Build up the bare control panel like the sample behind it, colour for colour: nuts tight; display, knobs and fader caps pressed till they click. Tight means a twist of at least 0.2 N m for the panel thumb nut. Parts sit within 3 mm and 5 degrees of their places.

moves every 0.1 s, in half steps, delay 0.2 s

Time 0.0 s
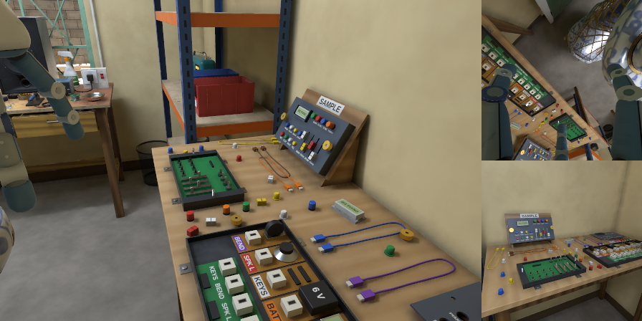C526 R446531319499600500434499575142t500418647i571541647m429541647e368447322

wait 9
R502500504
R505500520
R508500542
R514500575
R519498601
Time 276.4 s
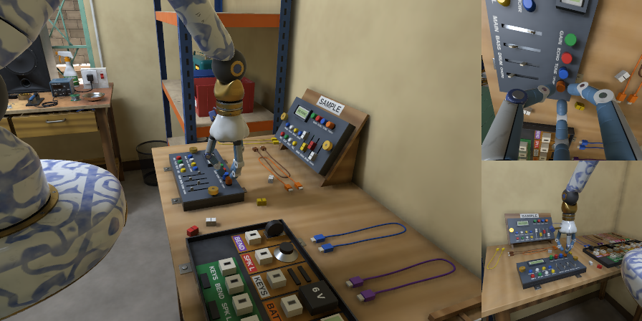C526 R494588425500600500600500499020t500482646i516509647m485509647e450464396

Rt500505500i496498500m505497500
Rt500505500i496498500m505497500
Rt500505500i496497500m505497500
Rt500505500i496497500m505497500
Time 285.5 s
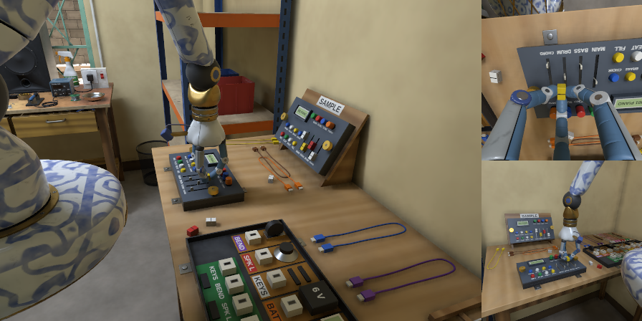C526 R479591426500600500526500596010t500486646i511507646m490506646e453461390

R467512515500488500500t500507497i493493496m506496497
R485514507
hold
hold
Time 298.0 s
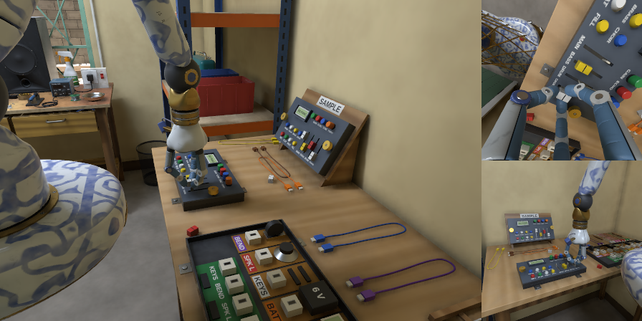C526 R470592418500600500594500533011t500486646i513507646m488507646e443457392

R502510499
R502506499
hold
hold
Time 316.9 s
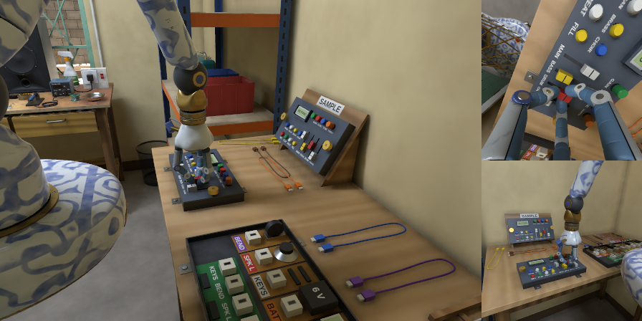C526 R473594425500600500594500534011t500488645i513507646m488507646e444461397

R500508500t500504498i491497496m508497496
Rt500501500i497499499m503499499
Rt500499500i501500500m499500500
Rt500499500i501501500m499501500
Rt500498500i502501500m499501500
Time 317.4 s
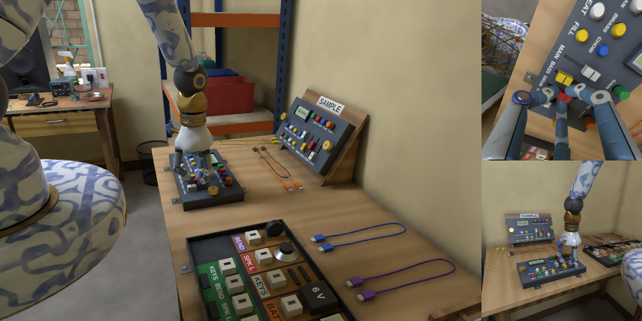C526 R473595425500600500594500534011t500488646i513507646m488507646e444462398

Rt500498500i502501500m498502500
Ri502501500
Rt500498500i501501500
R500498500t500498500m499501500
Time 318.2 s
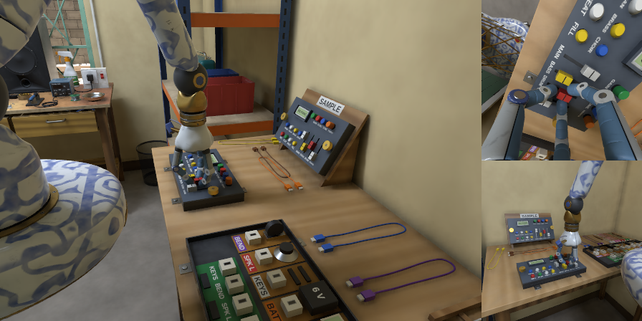C526 R473594425500600500594500534020t500483646i516509646m485509646e444461398

R508486503t500503501i496498501m503498501
R503490501t500504500i496498500m504497500
Rt500505500i495497499m505497499
Rt500505500i495497499m505497499
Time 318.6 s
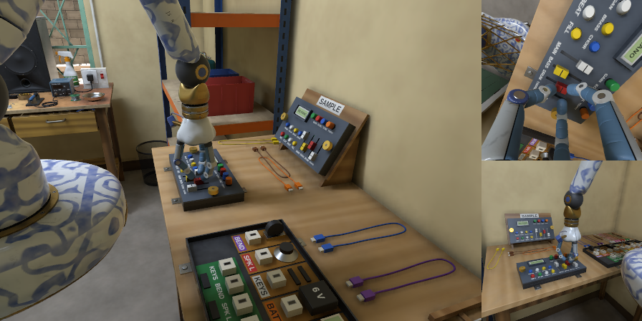C526 R475590426500600500594500534018t500483647i515509647m485509647e443459396

Rt500504500i495497500m505497500
Rt500505500
R500500500t500505500i496497500m504498500
Rt500505500i495497500m505497500
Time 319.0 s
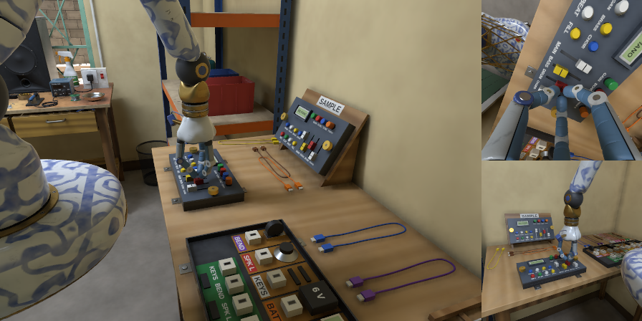C526 R475590426500600500594500534006t500489647i509505647m491505646e442459395

R500506500t500502499i498499499m501499499
R500512500t500505498i494496497m506496497
R500512500i493496496m507496496
R500508500500502500500t500505498
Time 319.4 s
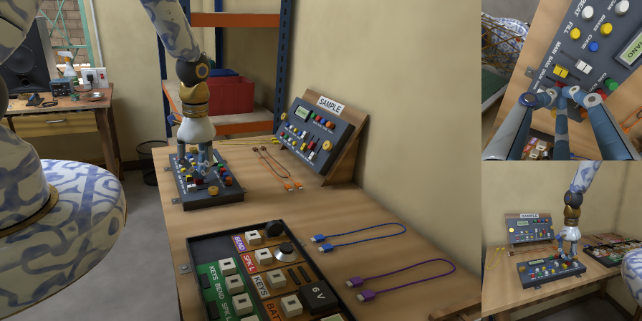C526 R475590426500600500594500534000t500492647i507504648m493504648e443459396

R500510500500510500500t500508496i490494494m510495494
R500510500500520500500t500510495i487492492m513493492
R500514500
R500518500500506500500
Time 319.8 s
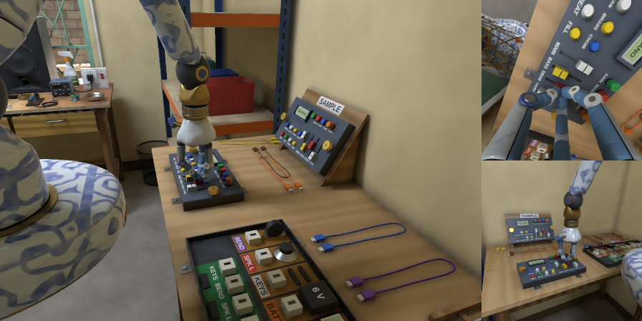C526 R475591426500600500595500531000t500493647i506503647m494503647e443460396

R500520500
R500524500
hold
hold
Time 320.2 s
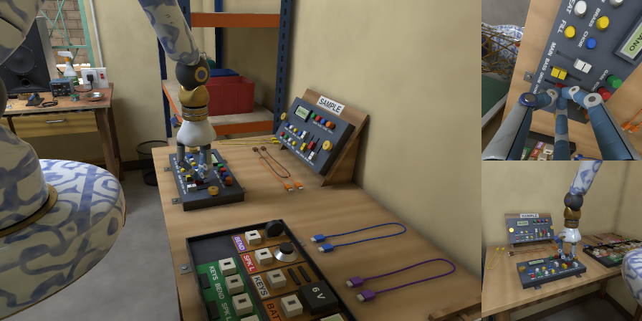C526 R475592426500600501597500524000t500493646i506503647m494503646e443460397

R500510500
R500496500i488493493m512493493
R500476500t500501498i496498496m504498496
R501454497500500500500t500485500i511506500m489506500
R501428482t500475500i521512500m479512500
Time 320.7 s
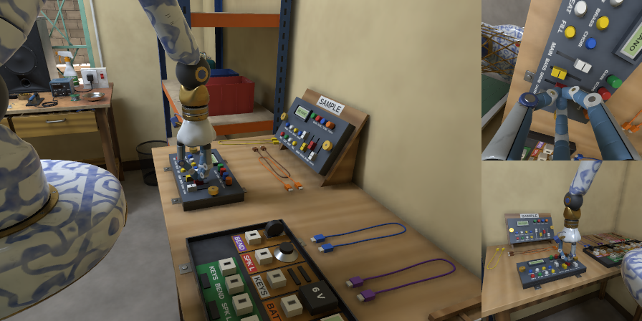C526 R475592426500600500597500524000t500493647i506503647m494503647e442460397

R501410467t500477501i521512501m479512501
R498406452t500487500
R499414444i507504500m493504500
R499434450
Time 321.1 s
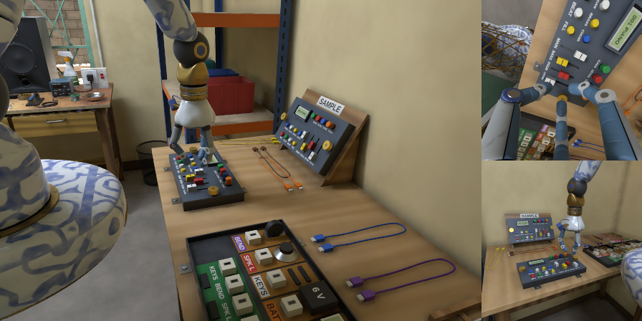C526 R475577422500600501597500524036t500472647i522512647m478512646e436451387

R500454465
R501476482
hold
hold
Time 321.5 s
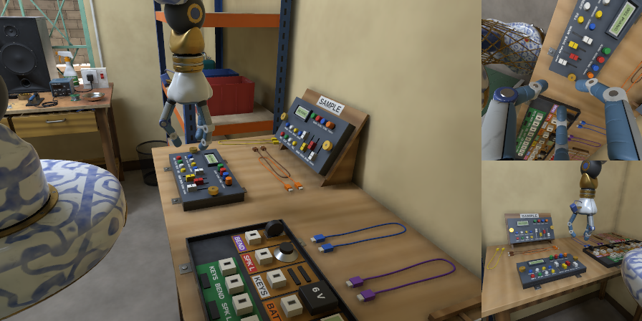C526 R474562412500600501597500524049t500467647i528516647m471516647e430443373

hold
hold
hold
hold
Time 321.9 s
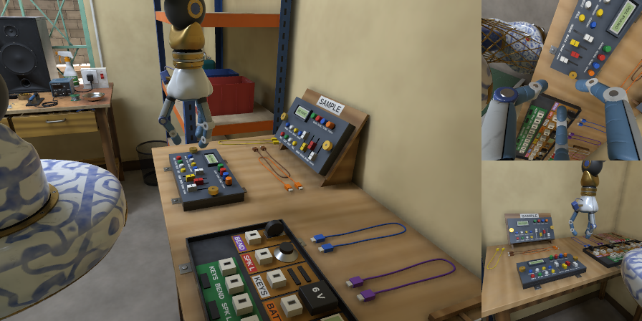C526 R475561412500600500597500524050t500467647i529516647m471516647e430443372

hold
hold
hold
hold
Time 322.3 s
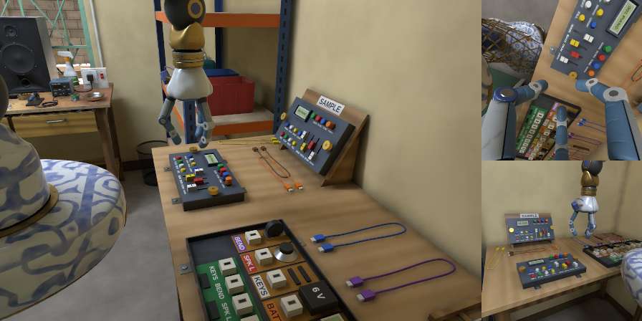C526 R475561412500600500597500524050t500467647i529516647m471516647e430443372

hold
hold
hold
hold
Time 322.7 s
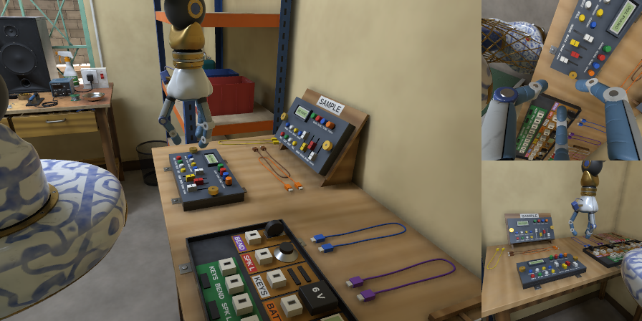C526 R475561412500600500597500524050t500467647i529516647m471516647e430443372

done
